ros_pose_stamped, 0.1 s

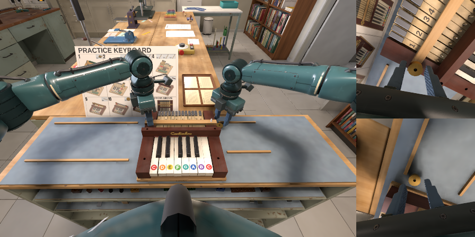R 540 -174 58, 0 0 -100, -80 -60 0, 36. L 508 107 96, 0 0 -100, -96 -29 0, 37. Base. Head 0 45. Camera 111 0 488, 71 0 -70, 0 -100 0
right_pose: {position: {x: 0.5404, y: -0.1739, z: 0.0579}, orientation: {x: 0.893, y: -0.450, z: 0.001, w: 0.001}}
right_gripper: {position: 0.0361}
left_pose: {position: {x: 0.5080, y: 0.1072, z: 0.0958}, orientation: {x: 0.804, y: -0.594, z: 0.001, w: 0.001}}
left_gripper: {position: 0.0373}
base: {forward: 0.0000, left: 0.0000, turn_left: 0.000}
head: {pan: 0.001, tilt: 0.780}

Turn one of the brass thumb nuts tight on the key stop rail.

right_pose: {position: {x: 0.5404, y: -0.1739, z: 0.0399}, orientation: {x: 0.893, y: -0.450, z: 0.001, w: 0.000}}
left_pose: {position: {x: 0.5079, y: 0.1071, z: 0.0961}, orientation: {x: 0.804, y: -0.594, z: 0.002, w: 0.001}}
left_gripper: {position: 0.0016}
base: {forward: -0.0001, left: -0.0001, turn_left: 0.000}
head: {pan: 0.002, tilt: 0.780}
